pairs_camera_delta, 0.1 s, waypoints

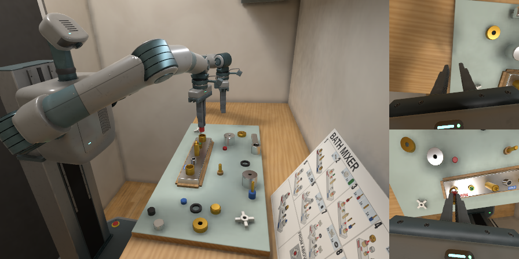R 32 -26 1051, 5 91 42, -49 39 -78, 7. L 154 -108 1269, 6 91 42, 1 42 -91, 29. Base. Camera 556, -5 -91 -42

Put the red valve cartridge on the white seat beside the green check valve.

R: position x=+1 y=+9 z=+4 rotation rx=-0.1 ry=-0.5 rz=-0.5 grip=-7 | L: position x=+1 y=+0 z=+0 rotation rx=-0.1 ry=-0.2 rz=+0.1 | base forward=+0 left=+0 turn_left=+0.0
